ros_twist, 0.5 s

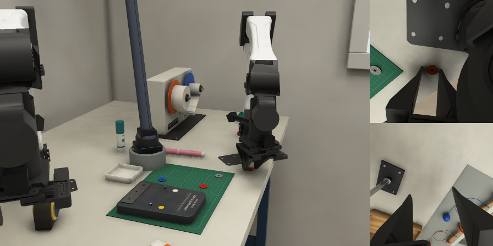R 399 -297 877, -5 0 -100, 5 100 -1, 75. L 137 244 762, 0 0 -100, 6 100 0, 31. Camera 971 -263 1184, -89 34 -30, 36 93 0

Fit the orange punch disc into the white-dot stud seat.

right_twist: {linear: {x: 0.000, y: 0.000, z: 0.000}, angular: {x: 0.00, y: 0.00, z: 0.00}}
right_gripper: {position: 0.075}
left_twist: {linear: {x: 0.000, y: 0.001, z: 0.000}, angular: {x: 0.01, y: 0.01, z: 0.00}}
left_gripper: {position: 0.021}
